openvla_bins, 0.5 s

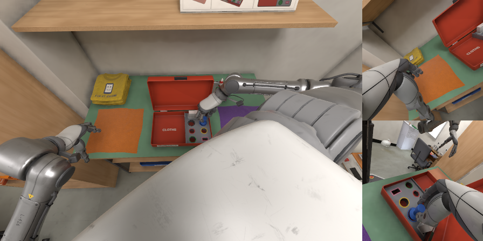R 125 -14 743, -4 52 85, -93 30 -22, 18, tips 16 33 134, 26 67 136, 6 67 135, -11 46 60. L -349 94 548, 0 51 86, 7 86 -51, 104, tips 9 10 133, 25 -112 135, 6 -113 135, -11 -113 131. Base. Head -40 60. Camera 711, 0 -50 -86

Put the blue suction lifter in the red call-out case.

128 132 137 127 128 128 8 127 128 129 128 128 128 128 128 128 128 128 128 128 128 128 128 128 128 255 128 128 128 128 128 128 128 128 128 128 128 128 128 128 128 128 128
